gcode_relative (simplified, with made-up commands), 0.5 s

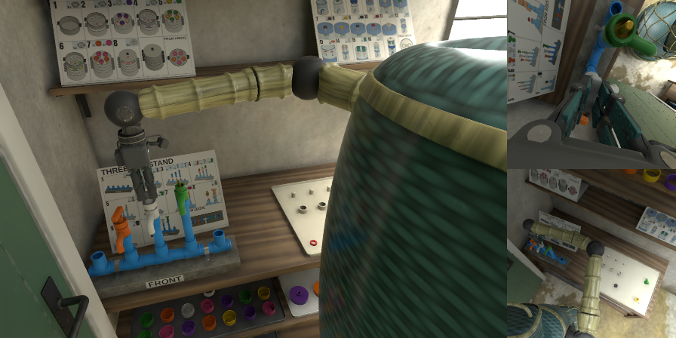R 626 346 306, 0 0 -100, -100 9 0, 14. Base. Camera -90 328 722, 81 -34 -48, -41 -91 -4

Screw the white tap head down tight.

G91 G1 X-0.1 Y0.5 Z-0.2 A0.0 B0.0 C-56.3 S0.2
